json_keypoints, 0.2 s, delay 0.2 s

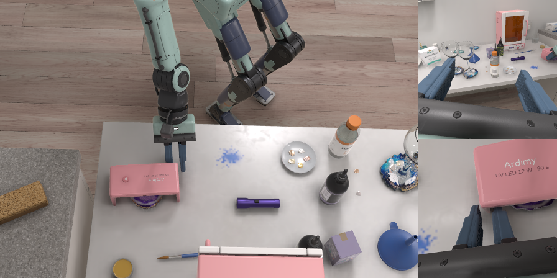R 245 -594 37, 46 -40 -79, -66 -75 0, 20. L 293 72 288, 57 -82 -7, -81 -54 -24, 94. Camera 625 -936 1199, -29 34 -89, 72 69 4
{"right": {"points": [189.5, -546.1, 132.0, 257.6, -579.3, 36.8, 231.4, -609.2, 36.8]}, "left": {"points": [225.4, 170.9, 296.6, 247.3, 41.8, 274.3, 339.4, 103.0, 302.1]}}

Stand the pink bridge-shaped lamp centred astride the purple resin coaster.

{"right": {"points": [179.5, -536.7, 148.2, 247.6, -569.9, 53.0, 221.4, -599.8, 53.0]}, "left": {"points": [225.4, 171.0, 296.6, 247.3, 41.8, 274.3, 339.4, 103.0, 302.1]}}
